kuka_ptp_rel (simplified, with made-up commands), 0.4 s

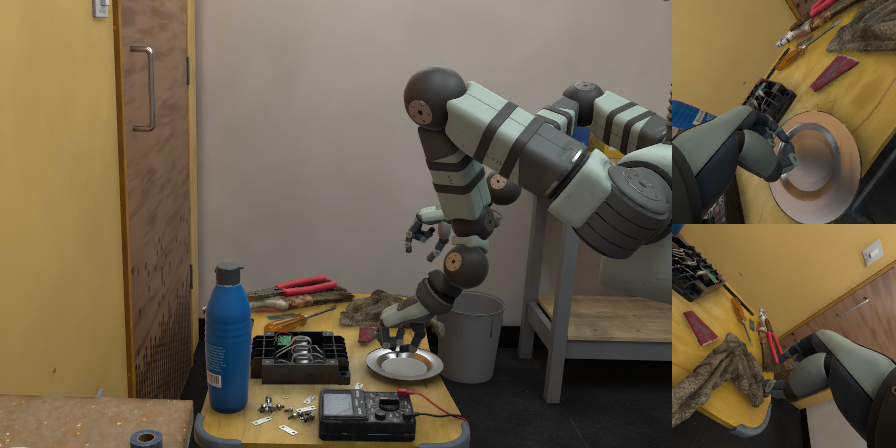R joints 111 23 65 118 38 39 -36, 504 17 137, 28 14 -95, 82 48 31, 19, tips 13 17 105, 13 61 105, 6 36 62, -9 34 55. L joints 123 15 22 140 52 45 48, 397 238 30, 6 -6 -100, -88 -47 -3, 0, tips 15 -31 91, 15 -48 91, 5 -37 56, -8 -35 51. Torso joints 549. Camera -259 1230 566, 61 -75 -26, -77 -63 3

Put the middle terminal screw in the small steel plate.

R: PTP_REL {A1 -0.09, A2 -0.14, A3 -0.02, A4 -0.05, A5 -0.02, A6 0.10, A7 0.04}
R: GRIP(18.6)
L: PTP_REL {A1 -0.56, A2 -0.47, A3 0.00, A4 -0.05, A5 0.24, A6 0.34, A7 0.74}
